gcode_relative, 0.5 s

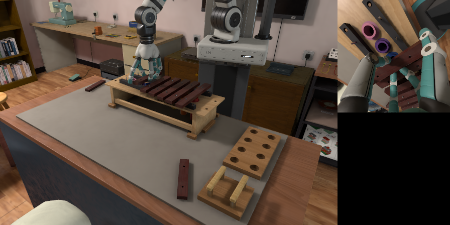R 406 -262 170, -1 0 -100, 24 97 -1, 30, tips 0 -24 147, 89 -29 145, 13 18 146, -13 18 146, -89 -29 145. Base. Camera 1327 190 571, -81 -31 -50, -36 93 0

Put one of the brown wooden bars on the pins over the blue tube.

G91 G1 X0.6 Y0.7 Z-4.3 A0.0 B0.0 C0.0 S15.1
M100 (ring) -1.1 0.7 0.8
